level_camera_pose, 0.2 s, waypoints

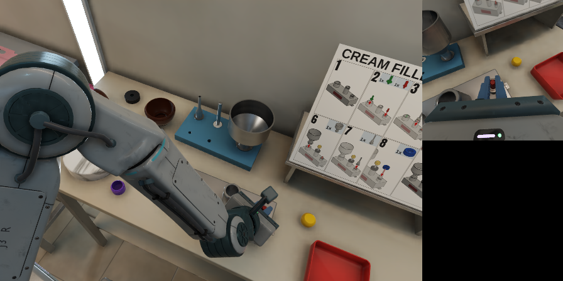R 170 655 280, 53 67 53, 70 1 -71, 11. Camera 765, 5 81 59, 100 -6 0
R543664320553567553570501429011

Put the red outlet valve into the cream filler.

R543665320553567553570501429000
